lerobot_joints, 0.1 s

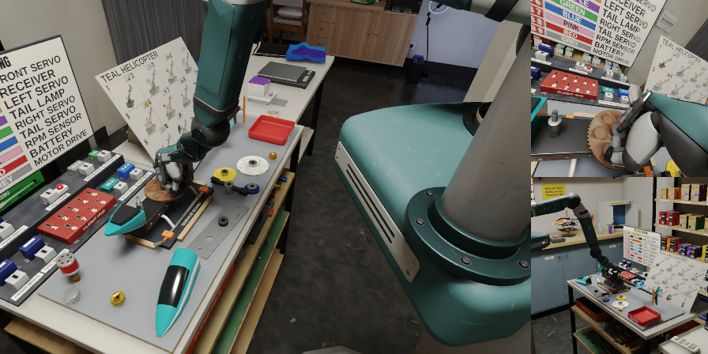R joints -49 70 95 -24 25, 424 469 91, -14 24 -96, 87 49 0, 11, tips 18 28 107, 18 64 108, 7 43 74. Torso joints 873. Base. Camera -188 359 604, 76 -17 -63, -18 -98 5
{"j1.pos": -49.5, "j2.pos": 69.7, "j3.pos": 94.8, "j4.pos": -24.3, "j5.pos": 25.4, "grip.pos": 11, "thumb_x.pos": 17.5, "thumb_y.pos": 27.8, "thumb_z.pos": 106.5, "index_x.pos": 18.0, "index_y.pos": 63.9, "index_z.pos": 108.2, "middle_x.pos": 6.6, "middle_y.pos": 43.4, "middle_z.pos": 73.9, "t1.pos": 873.1, "forward.pos": 0.0, "left.pos": 0.0, "turn_left.pos": 0.0}

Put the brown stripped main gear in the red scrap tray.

{"j1.pos": -49.5, "j2.pos": 69.5, "j3.pos": 95.0, "j4.pos": -24.3, "j5.pos": 25.4, "grip.pos": 0, "thumb_x.pos": 17.6, "thumb_y.pos": 33.2, "thumb_z.pos": 103.6, "index_x.pos": 18.9, "index_y.pos": 54.5, "index_z.pos": 104.0, "middle_x.pos": 6.6, "middle_y.pos": 43.4, "middle_z.pos": 71.0, "t1.pos": 873.1, "forward.pos": -0.1, "left.pos": 0.0, "turn_left.pos": 0.0}
